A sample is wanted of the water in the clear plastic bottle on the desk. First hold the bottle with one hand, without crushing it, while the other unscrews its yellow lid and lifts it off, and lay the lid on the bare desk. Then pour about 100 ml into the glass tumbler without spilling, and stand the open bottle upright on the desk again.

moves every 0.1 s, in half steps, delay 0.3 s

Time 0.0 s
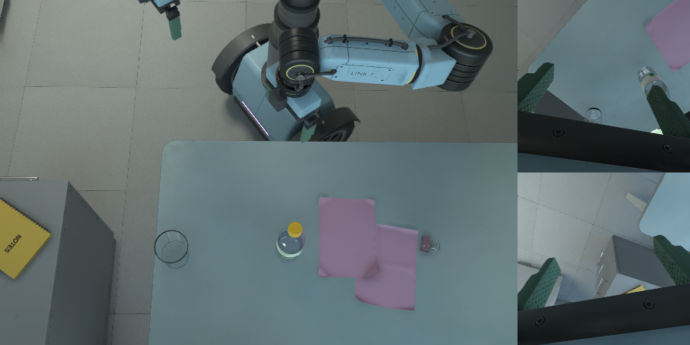C568 R455730436500600500557500418110e444687509 L523734377500600499556499417110e597692386

hold
R500504500 L500504500
R500514500e500514500 L500514500e500514500
R500528500e500530500 L500530500e500530500
R500542500e500542500 L500542500e500542500
R500550500e498546500 L500550500e500546500
R500550500e498546500 L500550500e502546500
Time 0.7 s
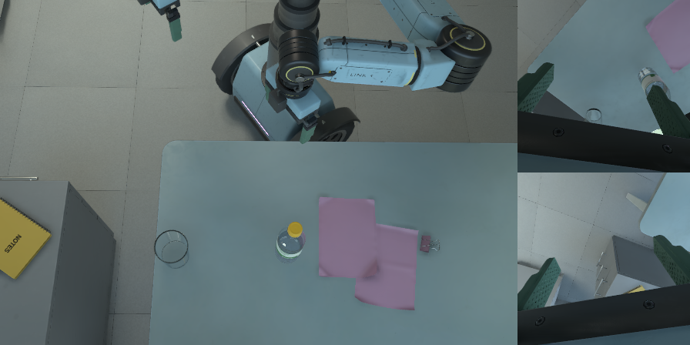C568 R455733436500600500557500418110e444688509 L523736377500600499556499417110e597693386

R500542500e500542500 L500542500e500542500
R500542500e500542500 L500542500e500542500
R500542500e500542500 L500542500e500542500
R500542500e500540500 L500540500e500542500
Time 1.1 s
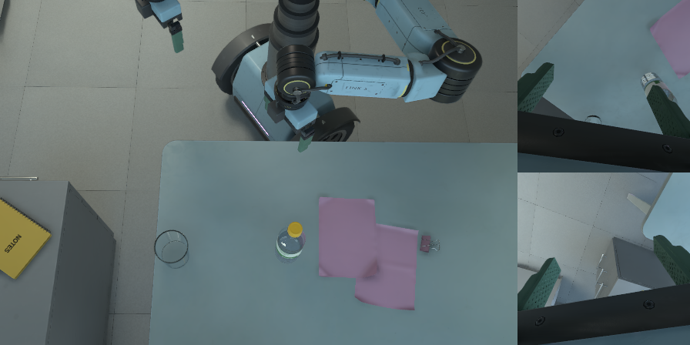C568 R455743436500600500556500417110e444698509 L523747377500600499556499417110e597702386

R500542500e500540500 L500540500e500542500
R500540500e500542500 L500542500e500540500
R500540500e500542500 L500540500e500540500
R500540500e500540500 L500538500e500540500
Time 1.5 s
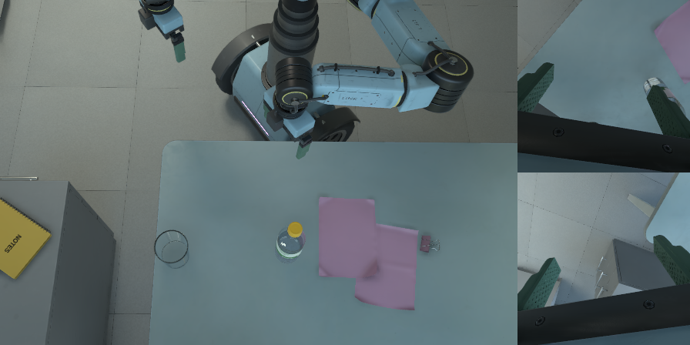C568 R455752436500600500557500418110e444707509 L523756377500600499556499417110e597712386

R500534500e502536500 L500534500e500538500
R500520500e504528498 L500522500e498530500
hold
hold
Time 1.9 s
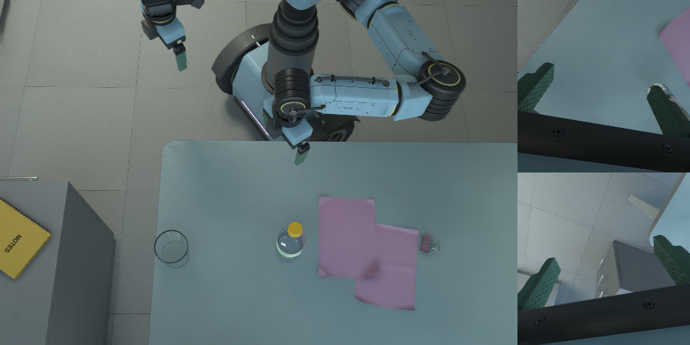C568 R455761436500600500557500418110e444716509 L523765377500600499556499417110e597721386

R500500500 L500500500
hold
hold
R500502500500518500500 L500502498498498502500
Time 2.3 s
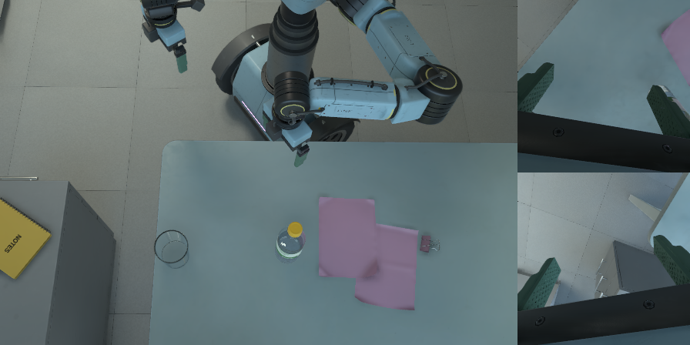C568 R455762436500600500557500418110e444720509 L523766377500600499556499417110e597724386

R500502500500538500500 L500504496494496503500
R500500500500560500500 L503508492487492507500
R500500500500576500500 L503510488483488510500
R500500500500592500500 L505512486479484512500
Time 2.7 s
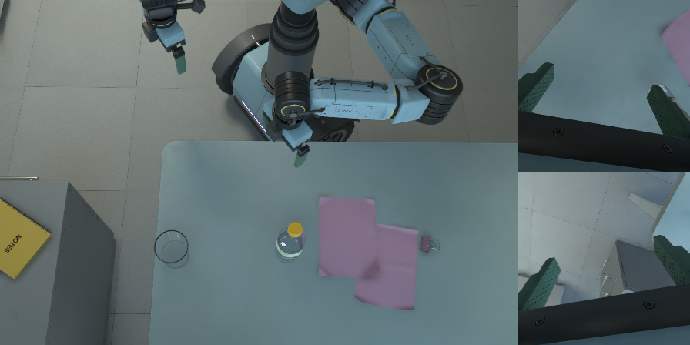C568 R455763436500600500549500413110e444720509 L523767377499600498557499418110e597725386

R500500500500600500500 L505514484475482514500
R500500500500604500500 L506514482474482516500
R500500500500606500500 L506514482474482516500
R500500500500606500500 L508514483474482516500
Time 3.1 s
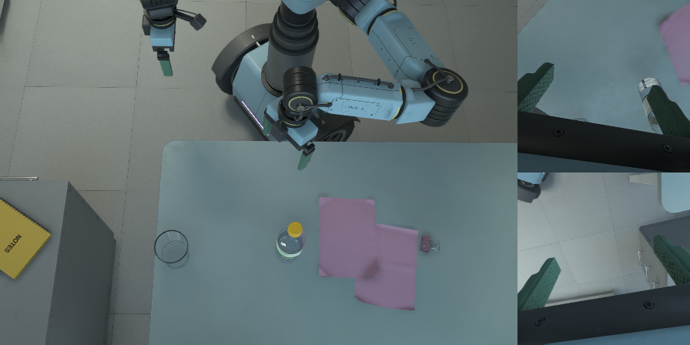C568 R455763436500600500490500400110e445718509 L524769374492598484565492425110e601728387

R500500500500606500500 L507514485475482514500
R500500500500606500500e506482503 L507512485473480514500
R500500500500606500500 L508512483472480515500
R500500500500604500500 L508512483474482516500
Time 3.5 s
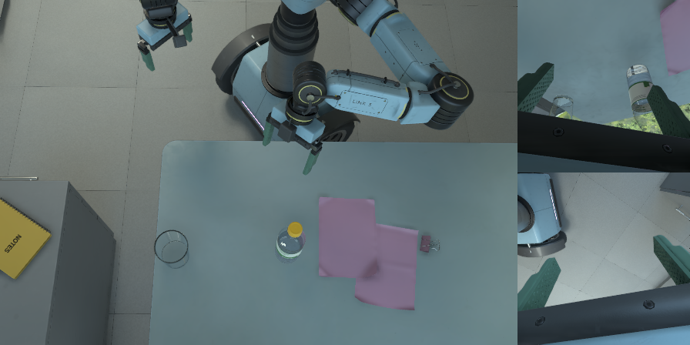C568 R455763436500600500423500437110e445716509 L525772370484592463576488437110e607735389

R500500500500606500500 L507512485475482514500
R500500500500606500500 L507510485475482514500
R500502500500606500500 L509510485474482516500
R500500500500606502500 L511510485474482516500
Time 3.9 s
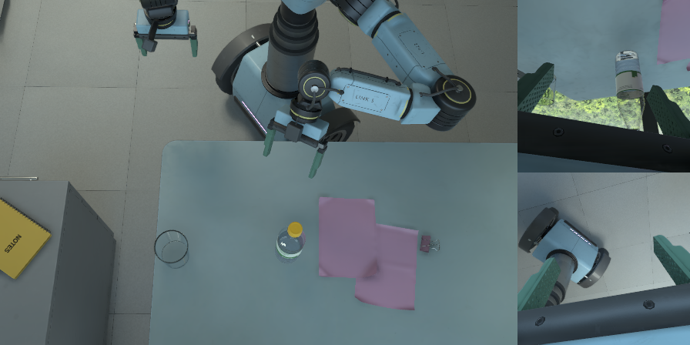C568 R455763436500600500401500510110e446713510 L527774367481580444586486451110e611741390

R500500500500606500500 L509510485475482514500
R500500500500604500500 L509510485475482514500
R500500500500604500500e514478499 L511508485473482514500
R500500500500606500500 L511508485473482514500
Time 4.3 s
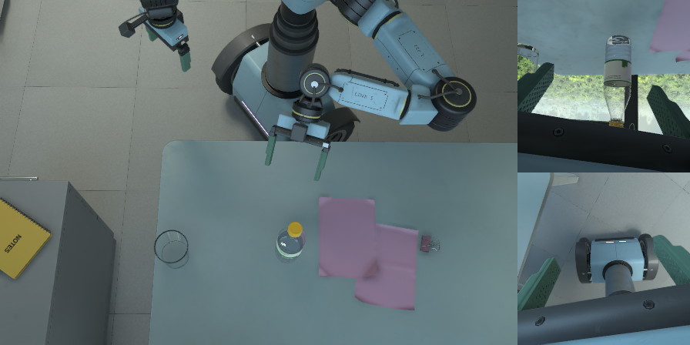C568 R455763436500600500438500579110e448710510 L529776363482566427593488466110e613744392

R500500500500604500500 L511508485474482516500
R500500500500596500500 L509508487477484514500
R500500500500586500500 L509506491481486510500
R500500500500568500500e506490501 L507504493485490507500e485502493
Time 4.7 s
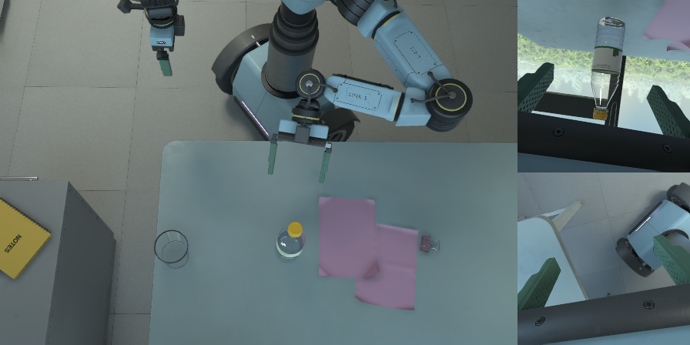C568 R455763436500600500512500599110e450706511 L531778360487548413598493481110e612744391

R500500500500548500500 L505502494491494505500
R500500500500526500500 L504504496496496504500
hold
hold
